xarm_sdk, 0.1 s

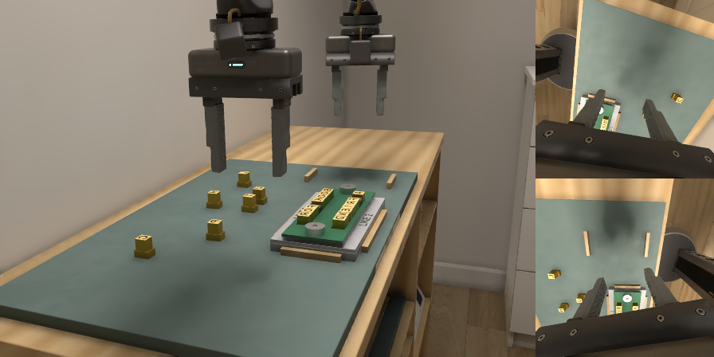R 430 -174 157, 0 0 -100, -95 -32 0, 60. L 438 219 157, 0 0 -100, 99 11 0, 60. Base. Camera 165 732 307, 42 -86 -28, -90 -43 -3
right.set_servo_cartesian([429.9, -174.1, 156.7, 179.8, -0.1, -71.4])
right.set_gripper_position(462)
left.set_servo_cartesian([437.6, 218.6, 156.7, 179.9, -0.2, 96.3])
left.set_gripper_position(465)
base.move(0.0, 0.0, 0.0)

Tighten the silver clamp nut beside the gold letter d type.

finish()
